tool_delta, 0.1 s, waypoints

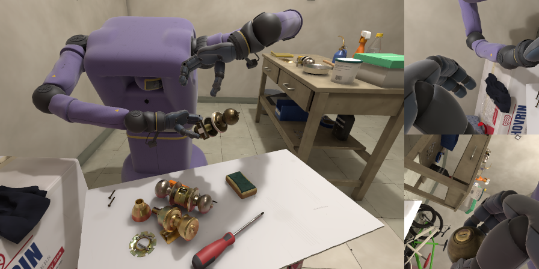R -4 314 594, 89 24 -39, 44 -19 88, 40, tips 16 12 106, 26 67 106, 7 67 106. L -7 138 503, -41 78 -48, 89 23 -38, 69, tips 17 2 105, 26 -82 107, 7 -82 107. Camera 461, 1 48 87, 100 -1 0

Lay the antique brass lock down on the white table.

R511491515534518530486t506547480i500468486m500481495 L491481610492521492501t500500500i500500500m500499500
